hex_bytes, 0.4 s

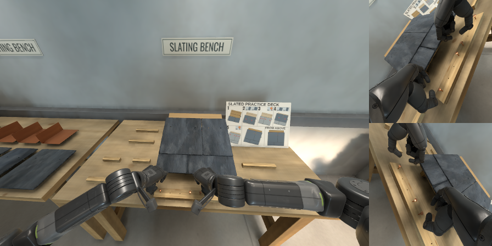R 70 521 302, 5 99 15, -50 -11 86, 11, tips 18 28 106, 18 65 108, 6 43 74, -10 40 66, -21 39 60. L -115 521 312, -3 99 16, -59 12 -80, 11, tips 18 -28 106, 18 -65 107, 6 -43 74, -10 -40 66, -21 -39 59. Base. Head 3 28. Camera 1366, 0 53 85, 100 0 0

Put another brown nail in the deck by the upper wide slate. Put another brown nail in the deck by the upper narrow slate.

82B7CA94A7FD807821E4080080080080080080080080080080080080080080080083683994C80D7FC7DEE2D800800800800800800800800800800800800800800800800800800800800
